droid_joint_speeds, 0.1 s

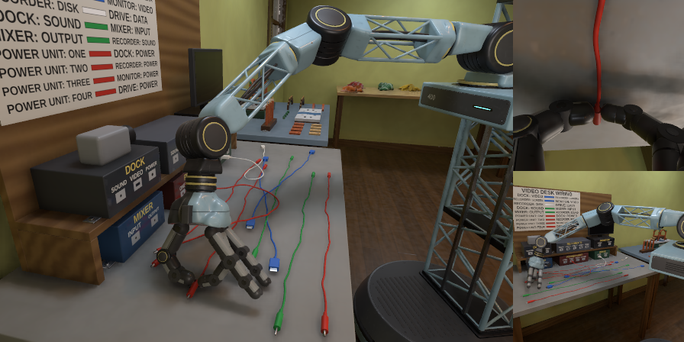R joints 4 85 53 59 -44 43 -125, 891 389 5, 6 40 -91, -94 33 8, 6, tips 0 -17 156, 30 125 157, 0 13 160, -30 121 161. Torso joints 582. Camera 847 884 421, -12 -93 -35, -99 12 2

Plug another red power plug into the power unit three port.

[0.00, 0.00, 0.00, 0.00, 0.00, 0.00, 0.00, 1.00, 0.000, 0.016, -0.001, 0.000, 0.000, 0.000, 0.000, -0.016, 0.000, 0.000, 0.000, 0.000, 0.000]
